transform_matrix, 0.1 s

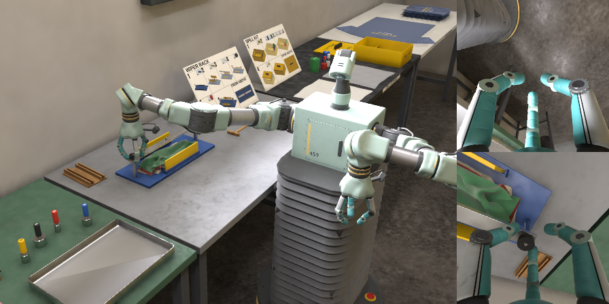R 440 -603 928, 1 1 -100, 100 -8 1, 44, tips 0 -32 148, 25 15 147, -25 15 147. L 406 225 970, 0 0 -100, 0 100 0, 31, tips 0 23 147, 20 -12 147, -21 -12 146. Base. Camera 1581 595 1822, -73 -50 -48, -57 82 0
right matrix: 0.081 0.997 0.008 0.440 0.997 -0.082 0.013 -0.603 0.013 0.007 -1.000 0.928; gripper: 0.044; thumb: 0.000 -0.032 0.148; index: 0.025 0.015 0.147; middle: -0.025 0.015 0.147
left matrix: -1.000 -0.005 -0.001 0.406 -0.005 1.000 0.000 0.225 0.001 0.000 -1.000 0.970; gripper: 0.031; thumb: 0.000 0.023 0.147; index: 0.020 -0.012 0.147; middle: -0.021 -0.012 0.146
base: 0.000 0.000 0.000

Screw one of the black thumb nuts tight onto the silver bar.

right matrix: -0.497 0.868 0.003 0.436 0.868 0.497 -0.002 -0.613 -0.004 0.002 -1.000 0.929; gripper: 0.040; thumb: 0.000 -0.027 0.146; middle: -0.024 0.014 0.146
left matrix: -1.000 -0.005 0.000 0.405 -0.005 1.000 0.001 0.222 0.000 0.001 -1.000 0.970; gripper: 0.032; middle: -0.021 -0.012 0.147
base: 0.000 0.000 -0.002
